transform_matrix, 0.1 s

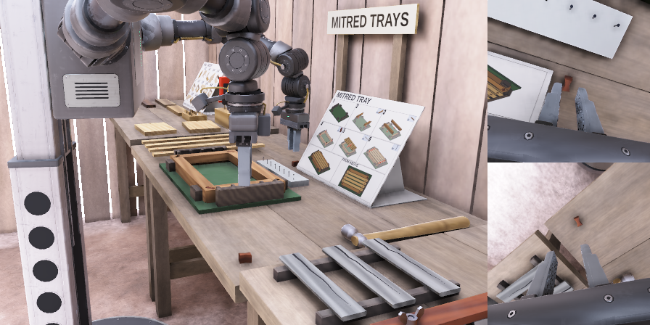R 349 -429 187, 0 0 -100, 20 98 0, 34. L 613 278 69, 0 0 -100, -33 95 0, 21. Base. Camera 236 -1248 434, 13 96 -26, 99 -13 0
right matrix: -0.980 0.200 0.003 0.349 0.200 0.980 0.000 -0.429 -0.003 0.000 -1.000 0.187; gripper: 0.034
left matrix: -0.946 -0.325 -0.002 0.613 -0.325 0.946 -0.002 0.278 0.002 -0.001 -1.000 0.069; gripper: 0.021
base: 0.000 0.000 0.000

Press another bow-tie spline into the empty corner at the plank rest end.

right matrix: -0.980 0.200 0.002 0.349 0.200 0.980 0.000 -0.430 -0.002 0.000 -1.000 0.187
left matrix: -0.946 -0.324 -0.001 0.624 -0.324 0.946 0.000 0.281 0.001 0.001 -1.000 0.045
